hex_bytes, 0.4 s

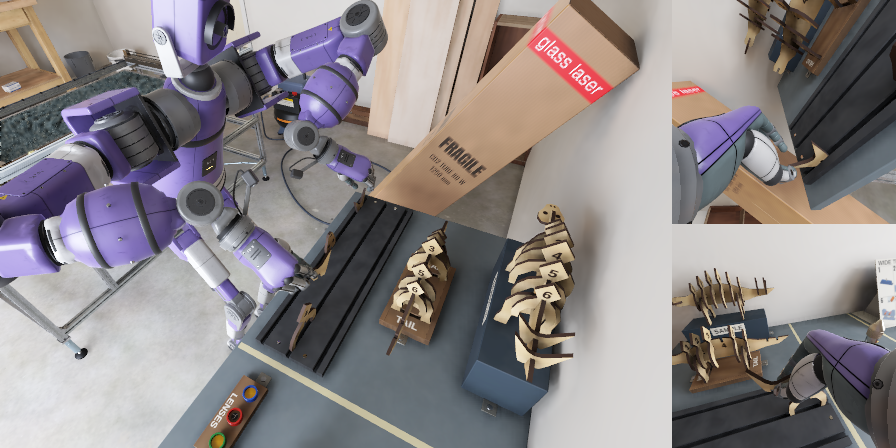R -59 507 395, 50 81 31, 53 0 -85, 0, tips 15 35 125, 17 52 126, 6 44 69, -10 41 62. L 56 576 731, 28 88 39, -90 11 42, 14, tips 15 -26 125, 15 -67 125, 7 -44 74, -10 -40 66. Base. Camera 640, -2 70 72, 100 2 0

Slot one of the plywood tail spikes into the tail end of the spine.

8B79D787D5E0807AF1FFF8008008008008008008008008008008008008008038028027FE810DBD800800800800800800800800800800800800800800800
